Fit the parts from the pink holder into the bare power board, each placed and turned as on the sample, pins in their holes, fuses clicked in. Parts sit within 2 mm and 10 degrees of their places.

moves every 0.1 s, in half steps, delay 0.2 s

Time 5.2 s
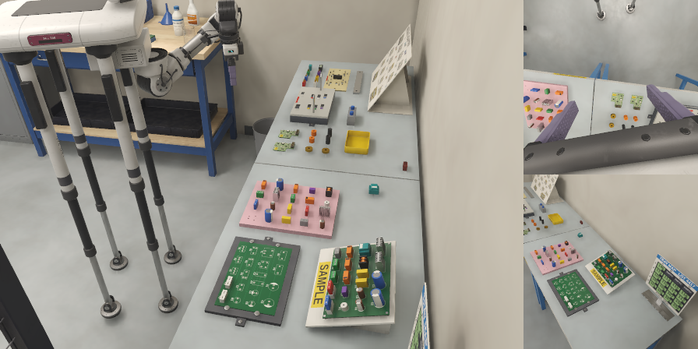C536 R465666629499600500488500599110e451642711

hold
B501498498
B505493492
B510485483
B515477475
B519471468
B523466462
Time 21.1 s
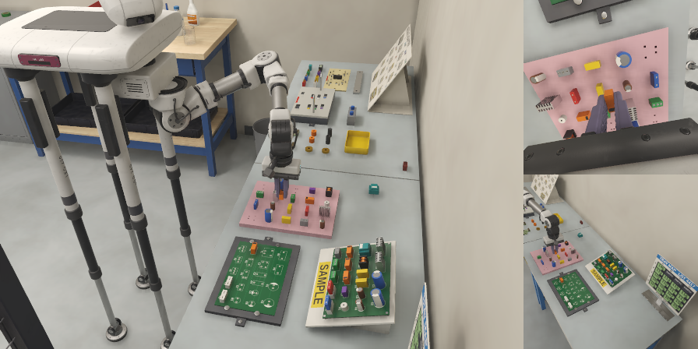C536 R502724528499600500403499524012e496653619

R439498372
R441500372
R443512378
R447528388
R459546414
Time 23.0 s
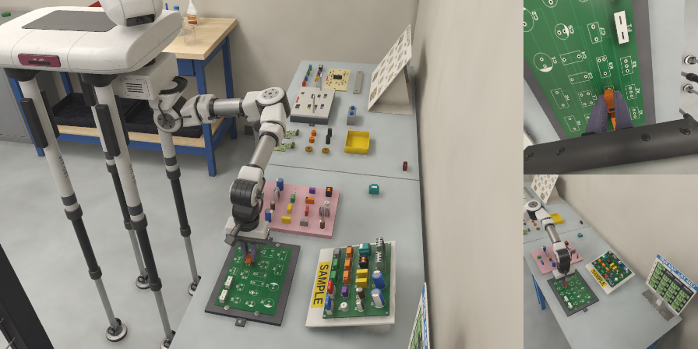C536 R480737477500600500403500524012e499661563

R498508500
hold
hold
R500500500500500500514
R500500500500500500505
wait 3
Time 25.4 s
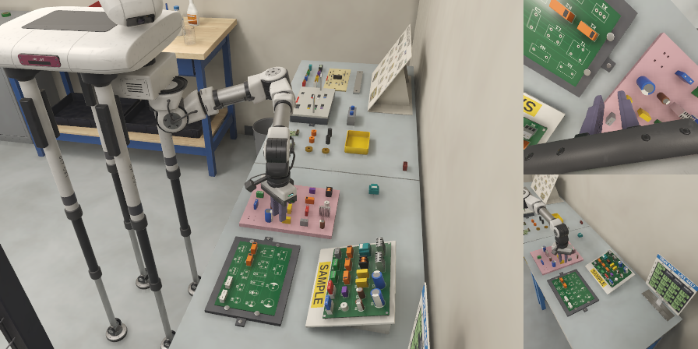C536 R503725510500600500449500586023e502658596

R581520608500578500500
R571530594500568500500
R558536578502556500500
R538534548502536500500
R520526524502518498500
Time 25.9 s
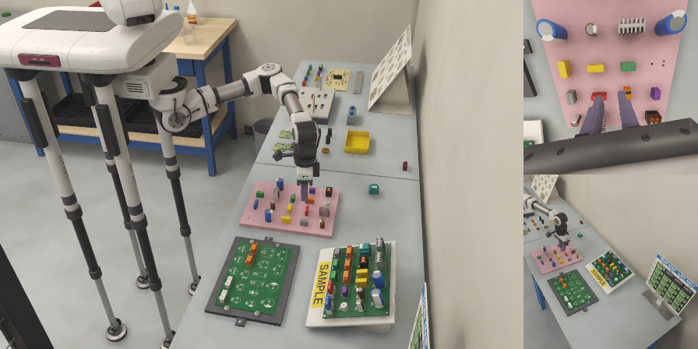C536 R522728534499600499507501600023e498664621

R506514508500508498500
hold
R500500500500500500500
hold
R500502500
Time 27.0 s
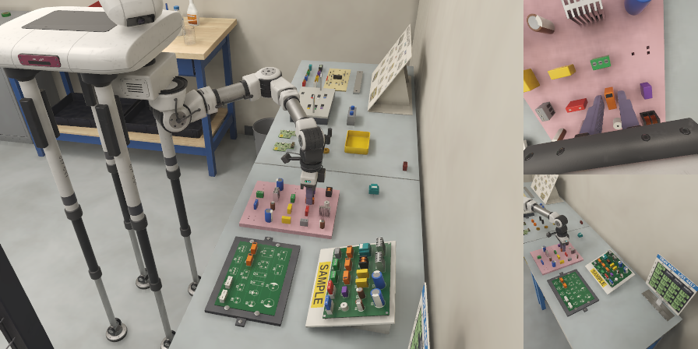C536 R527737541500600500525500597023e497669625

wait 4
R500500500500500500495
hold
hold
R500476500
R496452496500498500500
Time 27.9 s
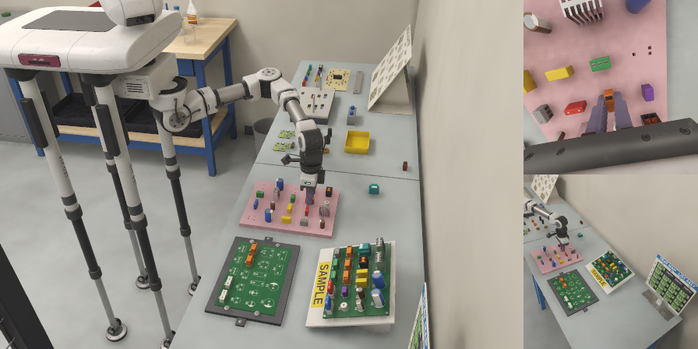C536 R527739541500600500525500597012e497670625

R488430484500490500500
R476426466500478500500
R456444438500462500500
R441468414500450500500
R431488398500440500500
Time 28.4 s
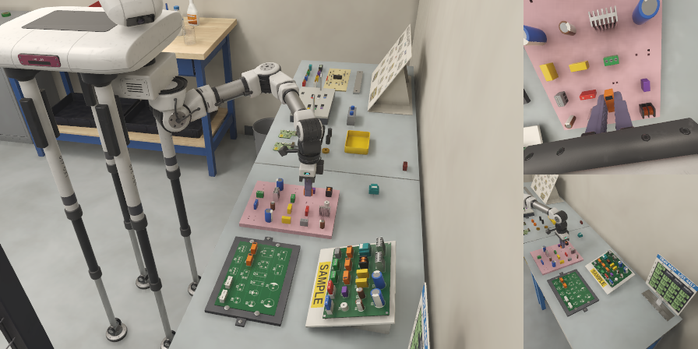C536 R525728539500600500520500598012e497663623

R427496392500434500500
R425500390498432500500e517490398
R425500390498432500500e513496396
R425502390498434500500e505492390
R425500390500434500500
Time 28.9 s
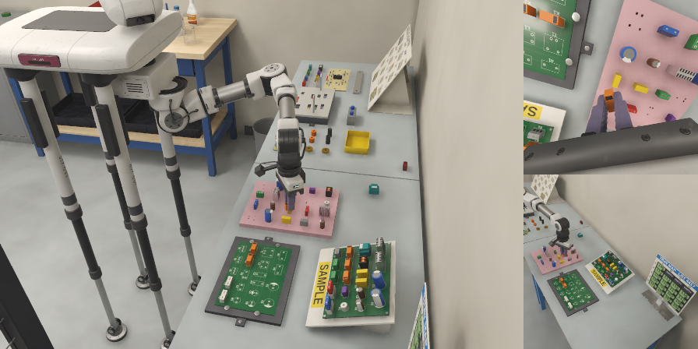C536 R509722515500600501471499596012e502658601

R425500390498432500500
R425502390498432500500
R427514396498436502500
R435530404500442502500
R450550426498454500500
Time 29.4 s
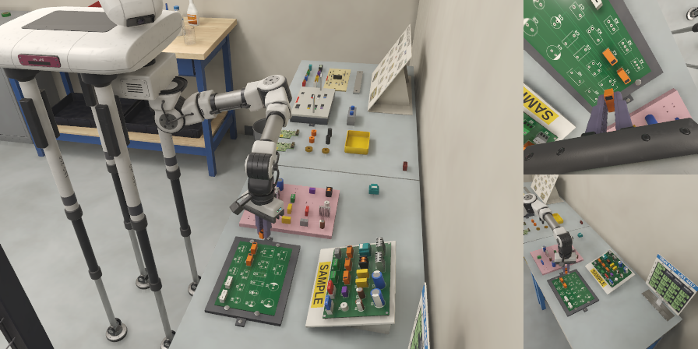C536 R488723483500600501418500557012e500655571

R466560450498468500500
R484556476498484500500
R494542490
R500524498
R500508500500500500500
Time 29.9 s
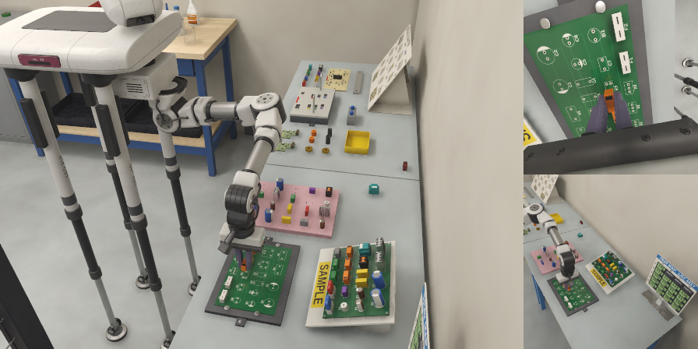C536 R477734466499600501403499525012e496661552

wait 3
R500500500
R500502500
R500508500
R500512500
R500510498
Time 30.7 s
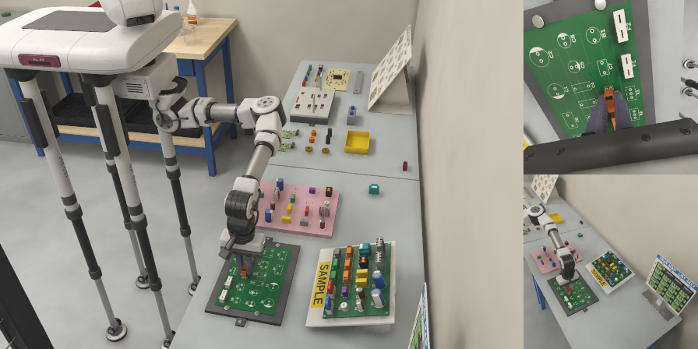C536 R477737466499600501403499525012e496662552

R500506500
hold
hold
hold
R500500500500500500514
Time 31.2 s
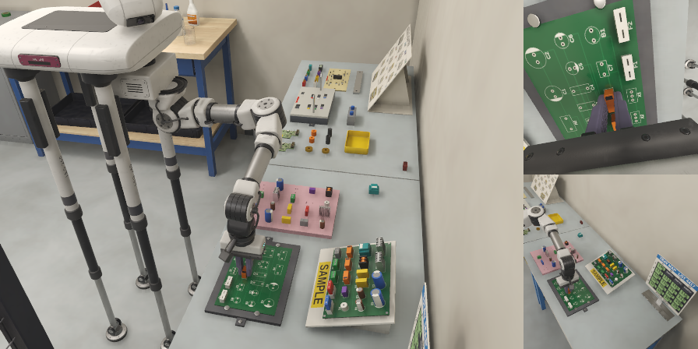C536 R477739466499600501403499525012e496663551

R500500500500500500505
hold
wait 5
R500488500
R500472500
R500458500
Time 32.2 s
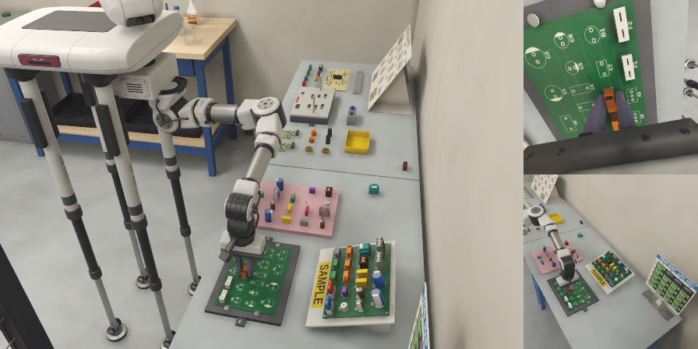C536 R477739466499600501403499525017e496663552

R502456504500502500500
R512466518500510500500
R524482538500520500505
R544494568500534500500
R559498594500546500500
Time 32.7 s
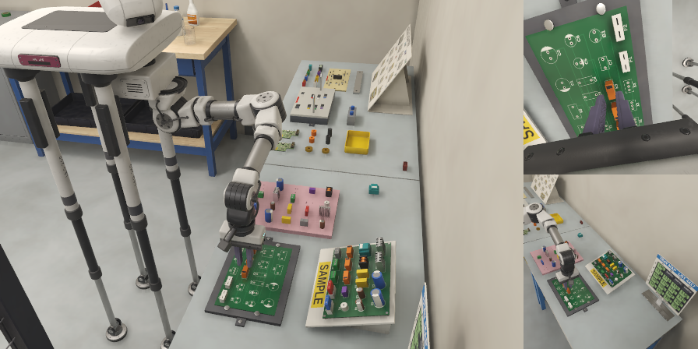C536 R478731467499600500404499528017e496659554

R569500612500556500500
R573500618500560500500
R575500620502562500500
R575502622502562500500
R573502620502562500500
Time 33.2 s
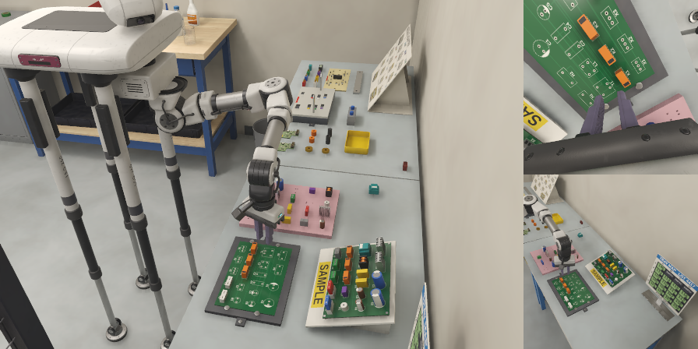C536 R492730491500600500423500564022e502658580

R573500620500562500500
R575500620502564500500
R575502622502564500500
R573504620502562500500
R571508618500560500500
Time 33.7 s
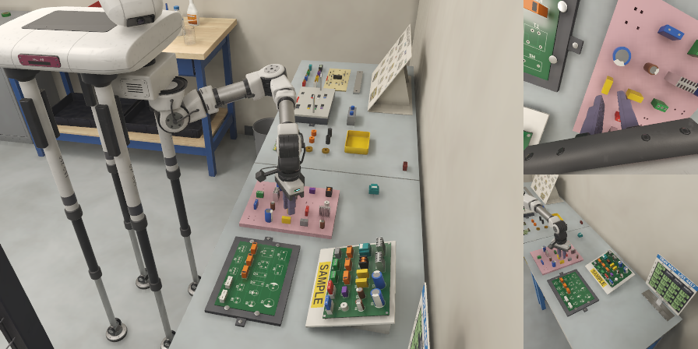C536 R511730523500600500469500595022e500661611

R563514604500552500500
R552520584502544500500
R534518552502528500500
R518514526502514500500
R506506510
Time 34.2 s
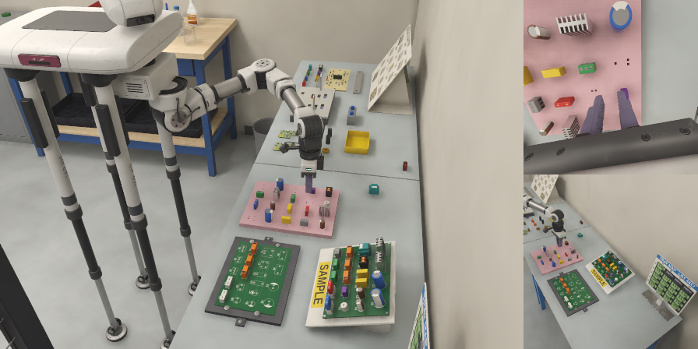C536 R528732551499600500518501598022e492665633

R502502504500502498500
R500500500
R500500498500500500500
hold
R500502500
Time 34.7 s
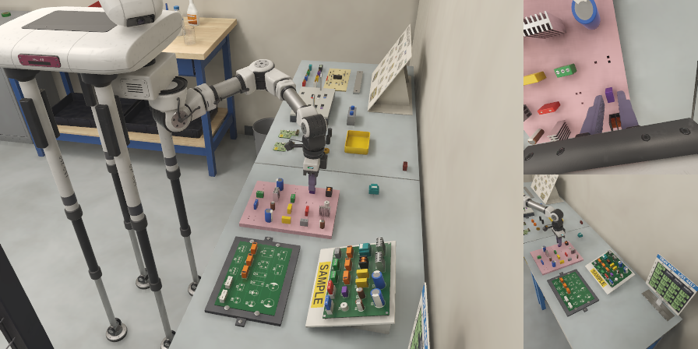C536 R530734555500600500525500597022e491666635

R500512500
R500522498
R500522498
R500516500500500500485
R500510500
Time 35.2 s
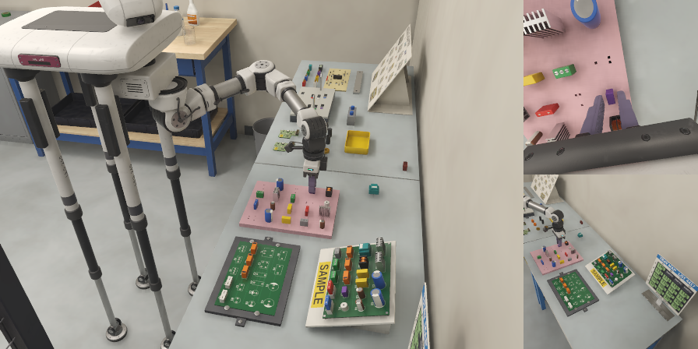C536 R530737555499600500524500597022e492667634

hold
hold
hold
hold
hold
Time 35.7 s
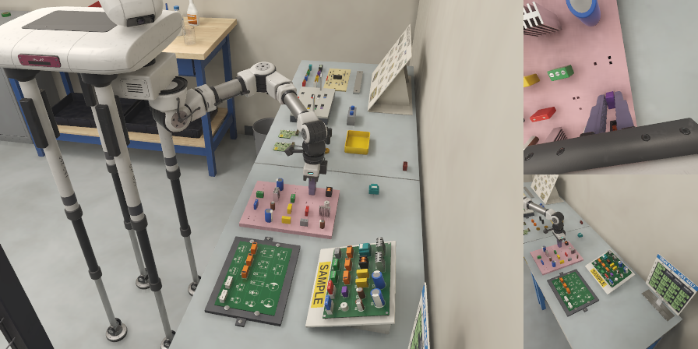C536 R530739554499600500524500597012e492668634

R500500500500500500496
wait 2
R500482500
R498462500
R496442494500498500500
R490438484500494500500
R478452460500482500500
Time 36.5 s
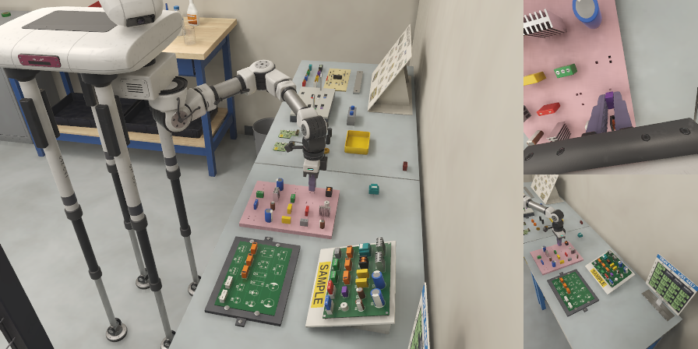C536 R530734554500600500524500597011e492666634

R462476434500470500500
R447492408500458500500
R437498392500452500500
R433500382498448500500
R433500380498446500500
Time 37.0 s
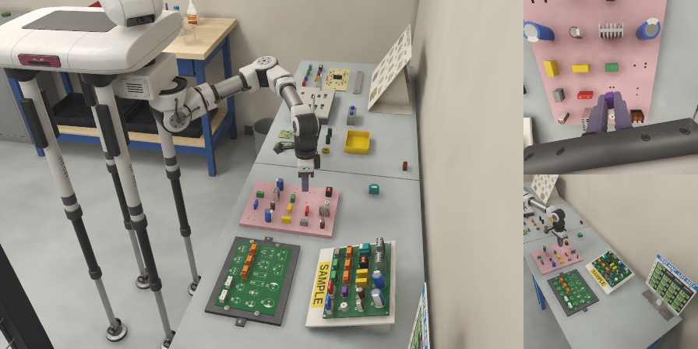C536 R521726539500600500500499600011e495660626

R431500380498446500500
R431500382500446500500
R431500382500444500500
R431498380498444500500
R431498380498446500500
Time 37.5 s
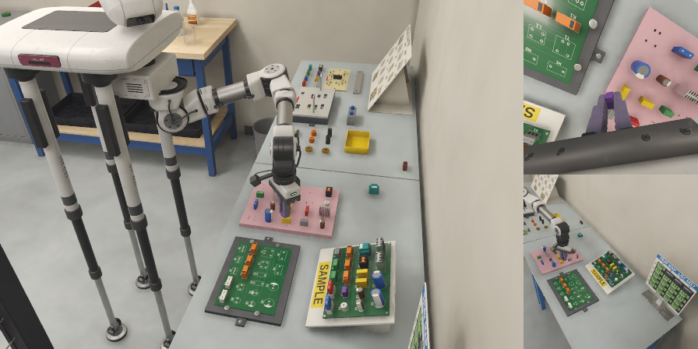C536 R505726511500600501458499591011e502656599

R431500382498446500500
R431500382498446500500
R433502382498446500500
R435510386500448500500
R441524396500452500500
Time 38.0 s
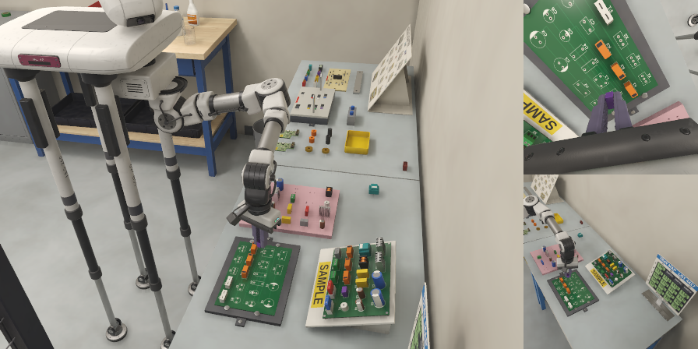C536 R486725476500600501417499556011e499655567

R454540422498462500500
R470550448498474500500
R486546474
R496534490500496500500
R500518498
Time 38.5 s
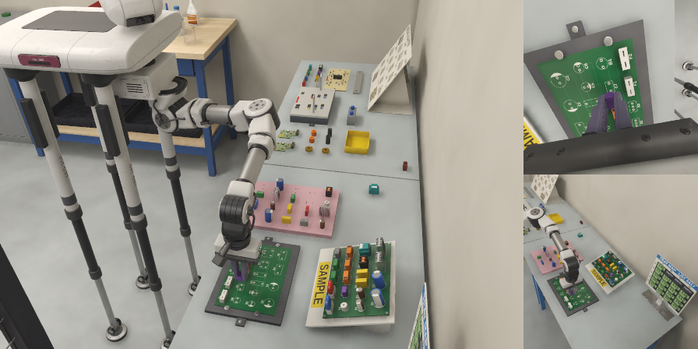C536 R474734455499600501403499525011e490660543

hold
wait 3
R500500500
R500502500
R500504498
R500508498
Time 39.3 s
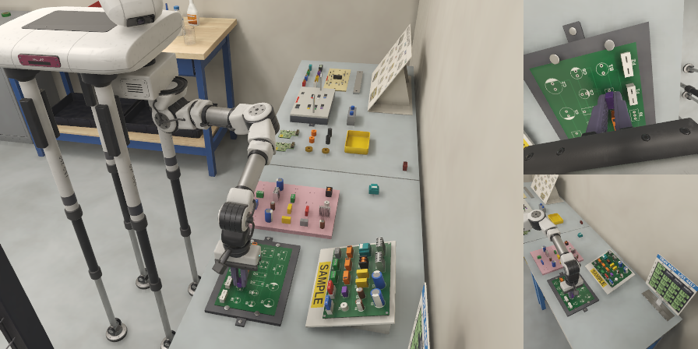C536 R474737455499600501403499525011e490662541

R500512500
R500512500
hold
hold
R500502500500500500515
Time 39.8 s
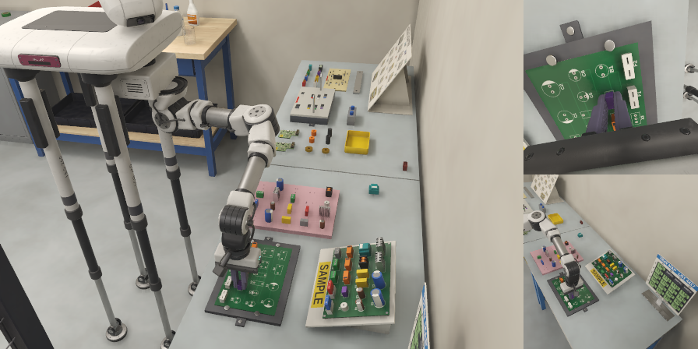C536 R474739455499600501403499525011e490664541

R500502500500500500505
hold
hold
R500500500
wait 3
R502480500
R502458502
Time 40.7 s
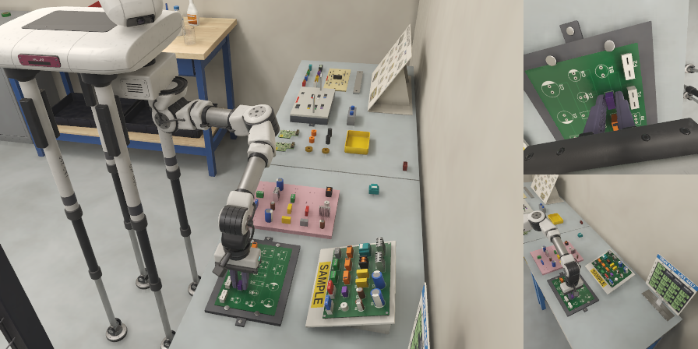C536 R474740455499600501403499525016e490664541

R504440506
R510434514500500500511
R528450534
R548472558
R568492582
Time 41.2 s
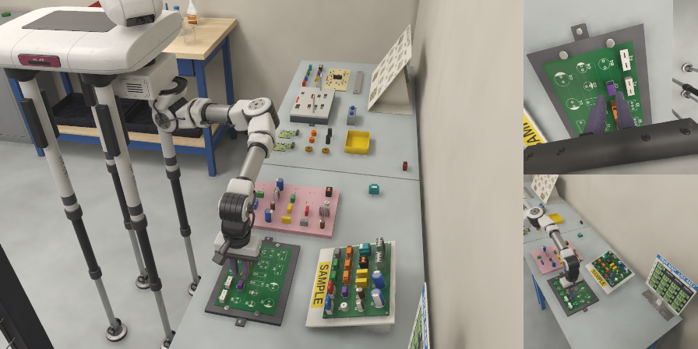C536 R475729456500600501403499525016e490658543

R579498596
R585500605
R585500607
R585500607
R585502607
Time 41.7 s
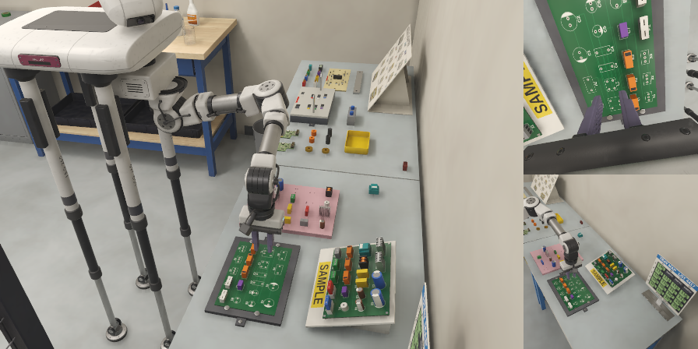C536 R490725474500600500403499525027e499654565

R587502607
R587500607
R587500605
R585502605
R585510605
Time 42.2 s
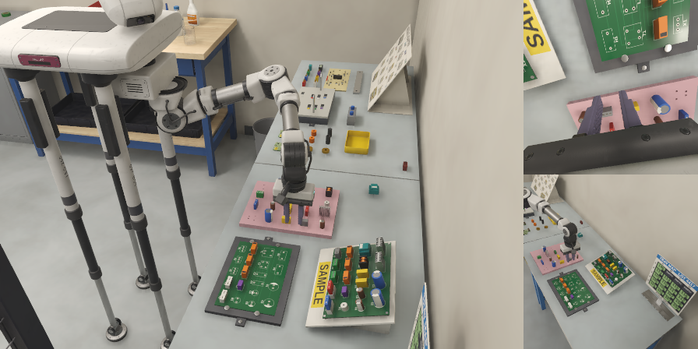C536 R514725505499600500403499525027e502654592

R583522602
R573534590
R560542574
R538540546500500500500
R522530524
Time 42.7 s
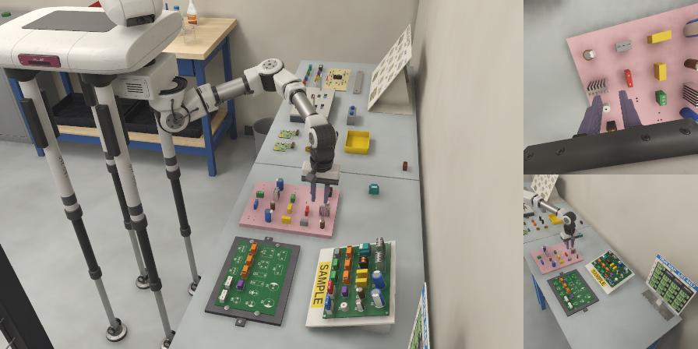C536 R535729531499600500403499525027e499657612

R508516508
R502506502
hold
hold
R500508500
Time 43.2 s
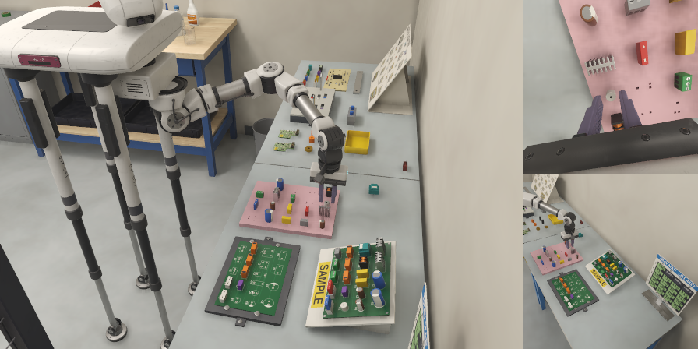C536 R541736538499600500403499525027e499661616

R500514500
R500516500
R500512500500500500482
R500508500
hold
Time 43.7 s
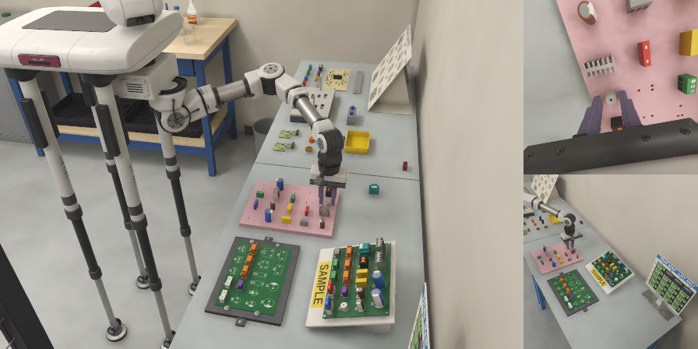C536 R540738538499600500403499525027e499662615

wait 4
R500500500500500500493
hold
hold
R500494500
R500484500
R500470500
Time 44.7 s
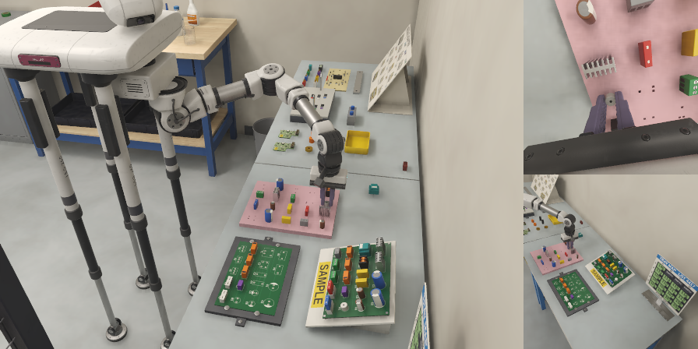C536 R540739538499600500403499525016e500663615

R498462500
R498460500
R500466500
R502480500
R500492500
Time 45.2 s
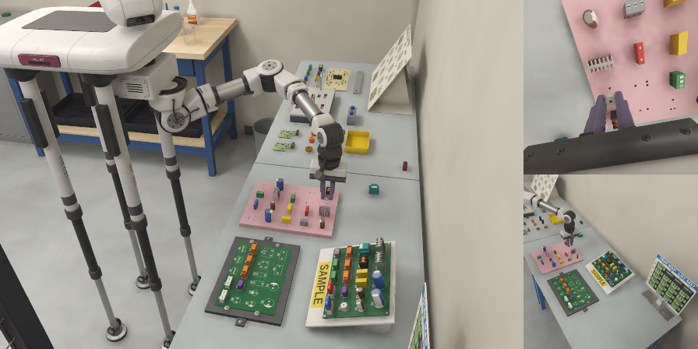C536 R540733538499600500403499525016e499659616

hold
hold
R500496500
R500492500
R496488494
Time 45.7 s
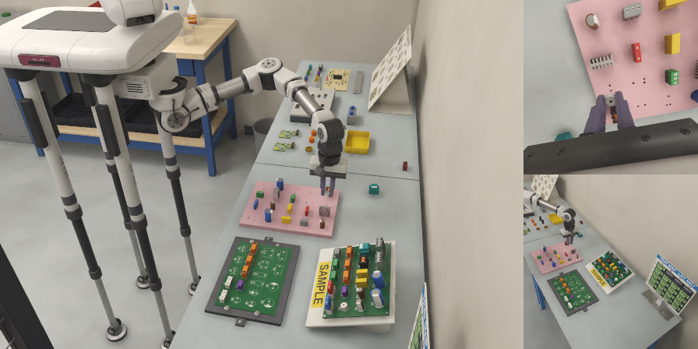C536 R540729538499600500403499525016e498658616

R490486486
R472490462
R454494438
R435498412
R425500398
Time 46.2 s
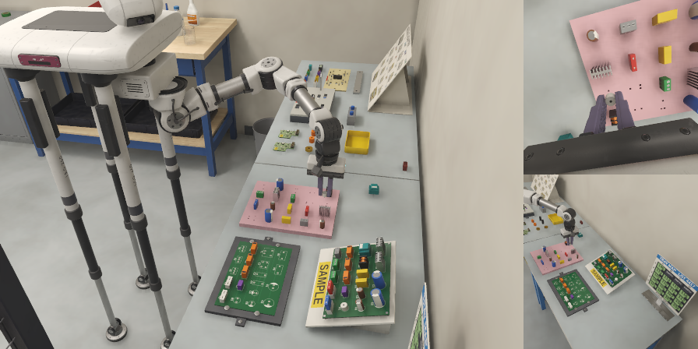C536 R537726533499600500403499525016e499656614

R417500390
R417500388
R417500388
R417500388
R417500388
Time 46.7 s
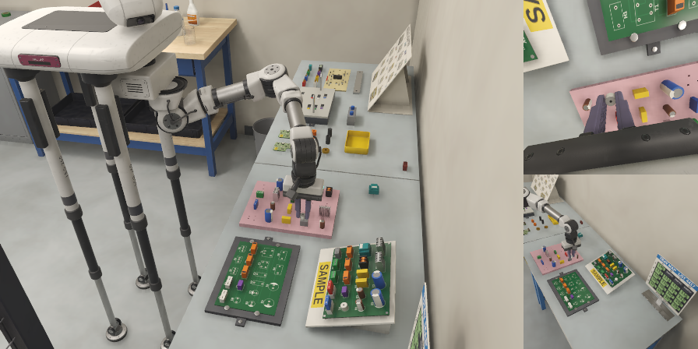C536 R517726506499600501403499525016e502655595

R415500387
R417500388
R417500388
R417500388
R417502390
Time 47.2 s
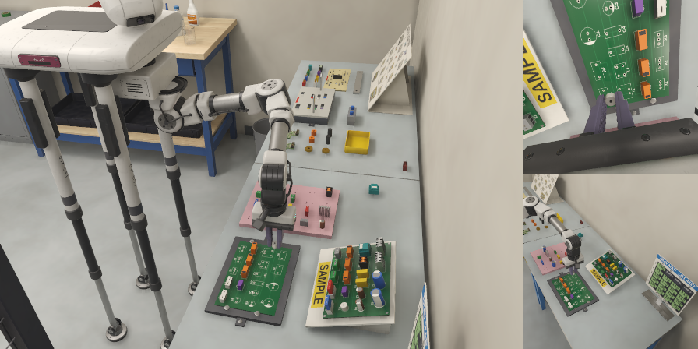C536 R496726476499600501403499525016e500656567

R421510394
R427524402
R444538426
R462546450
R484542474
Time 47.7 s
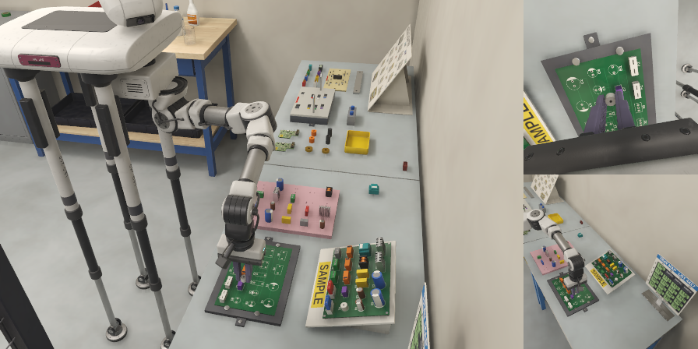C536 R477728451499600501403499525016e488660539

R494534490
R500518498
hold
hold
hold
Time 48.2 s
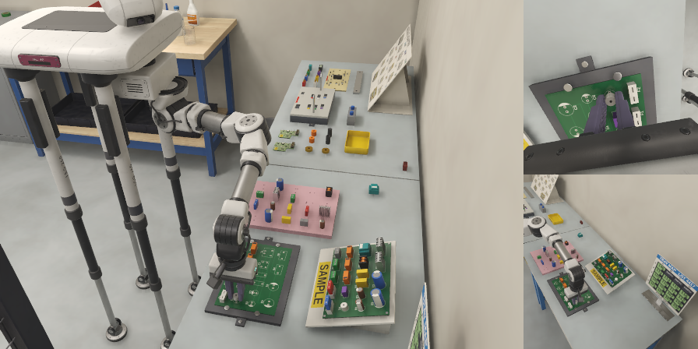C536 R472738444499600500403499525016e484666531

hold
hold
R502498500
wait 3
R500502500
R500504500
R500508500
R500510500
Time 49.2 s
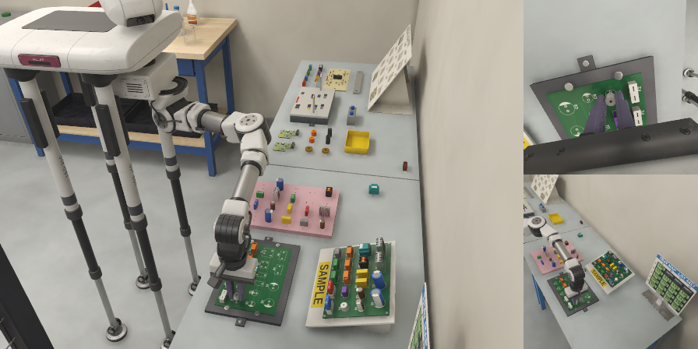C536 R472737444499600500403499525016e484666532

R500512500
R500508500
hold
hold
R500502500500500500514
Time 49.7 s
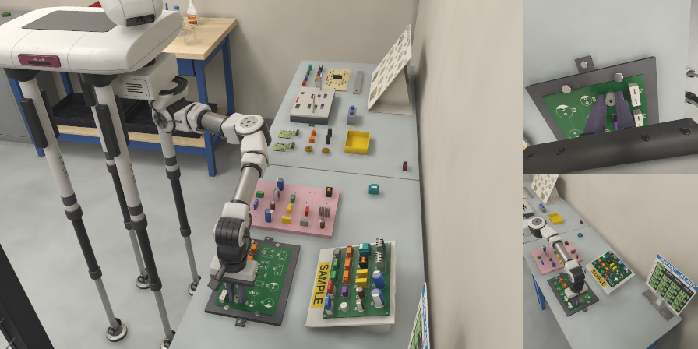C536 R472740444499600500403499525016e484667531

R500502500500500500506
hold
hold
hold
hold
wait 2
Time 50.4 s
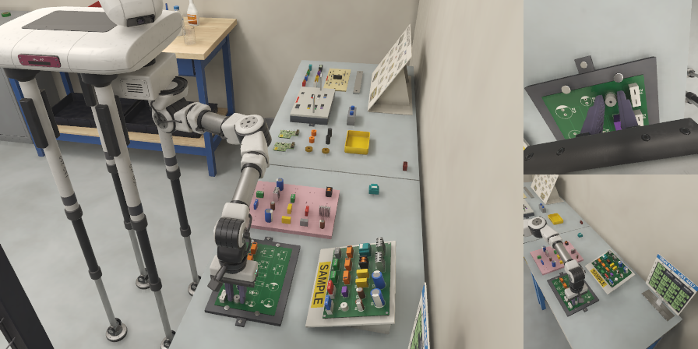C536 R472740444499600500403499525022e484667531

R500476500
R500452502
R504430506500504500500
R512426512500508500504
R530444532500522500500
R550470554500536500500
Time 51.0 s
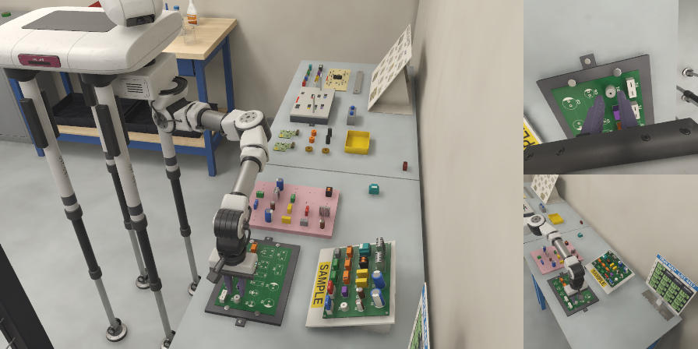C536 R473731444499600500403499526022e484663533

R574490576502552500500
R587496591500560500500
R593500597500566500500
R593500599500566500500
R591500599502568500500
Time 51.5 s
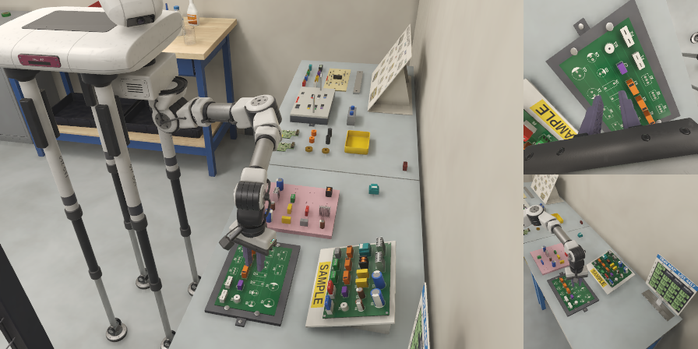C536 R484723457500600500415500553026e493658549

R593502601502568500500
R593500599502566500500
R593502599500566500500
R591510599500566500500
R589520597502566500500
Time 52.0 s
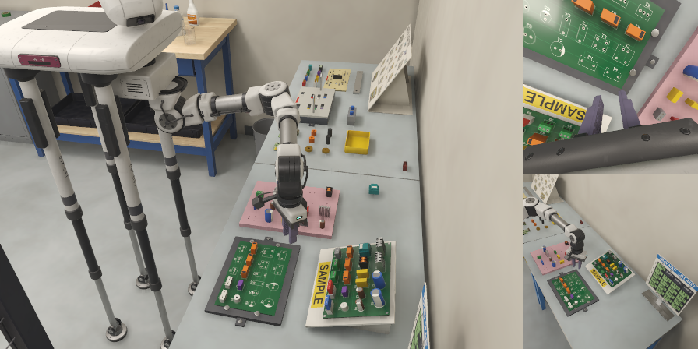C536 R511723485500600500465500594026e502660574

R580530582502558500500
R564536566500546500500
R542534542500530500500
R522526524500516498500
R508514508
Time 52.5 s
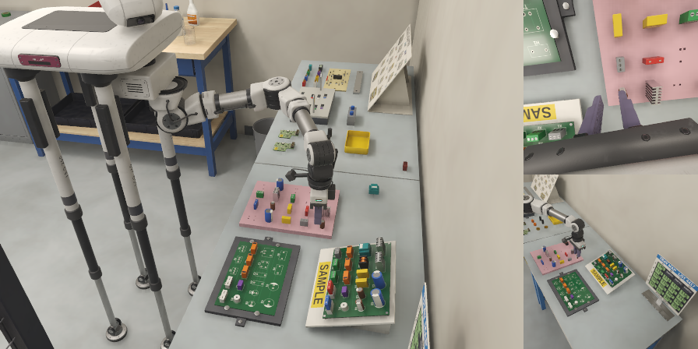C536 R531729508499600500517500598026e504665593

hold
hold
hold
R498514500
R498528500
R500532500
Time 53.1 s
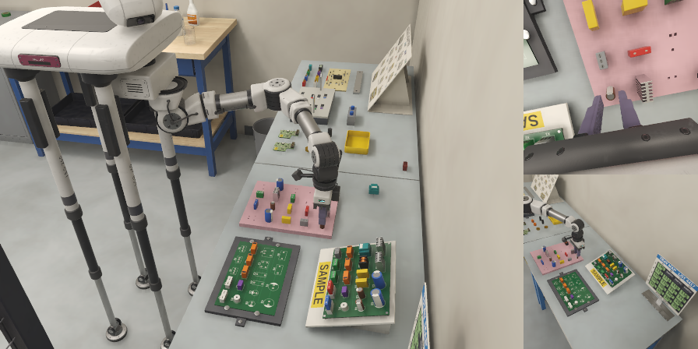C536 R534732511500600500524500597026e504667595

R500522500500500500483
R500512500
hold
hold
hold
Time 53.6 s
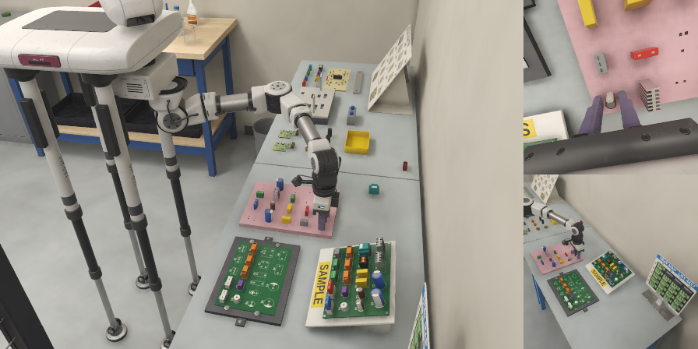C536 R534738511500600500524500597026e504670595

hold
hold
R500500500500500500494
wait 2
R500486500
R498470500
R494454496500498500500
R488450486500492500500
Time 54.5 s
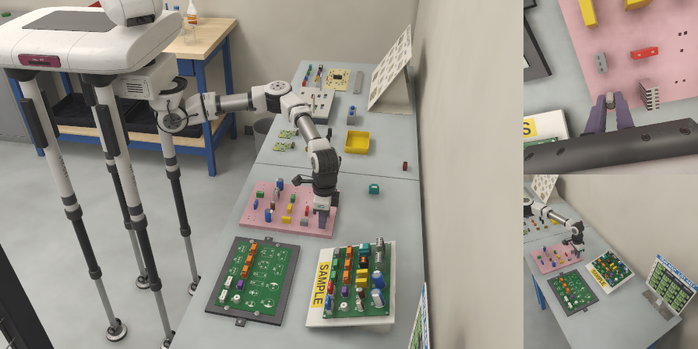C536 R534738511500600500524500597015e504670595

R472462462500476500500
R454480438500460500500
R435494414500444500500
R423500398500434500500
R417500390500430500500
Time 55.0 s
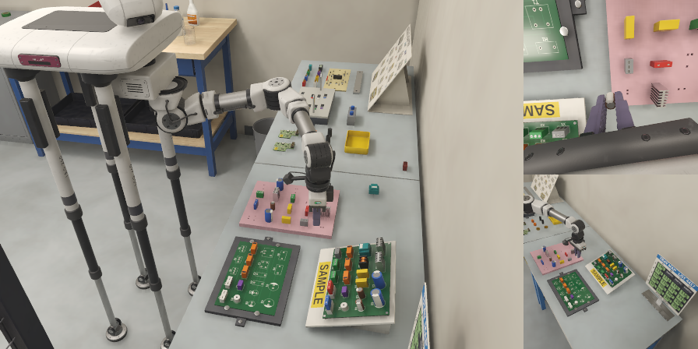C536 R529728504500600500508500600015e504664590

R415500387498428500500
R415498387498426500500
R415500387498426500500
R415500387500428500500
R415502389500428500500
